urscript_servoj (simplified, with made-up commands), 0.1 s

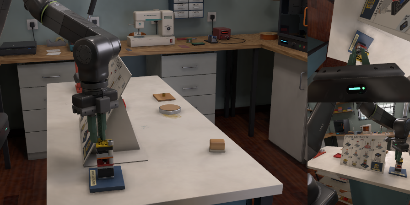R joints 36 49 66 0 65 21, 504 -409 124, 0 0 -100, 85 53 0, 15. Torso joints 444. Base. Camera 504 -1413 519, 14 95 -29, 99 -15 -2
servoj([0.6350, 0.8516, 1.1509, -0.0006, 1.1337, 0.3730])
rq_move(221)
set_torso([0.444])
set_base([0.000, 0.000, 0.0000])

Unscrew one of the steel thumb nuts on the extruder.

servoj([0.6333, 0.8530, 1.1481, 0.0014, 1.1372, -0.1146])
rq_move(236)
set_base([0.000, 0.000, -0.0001])
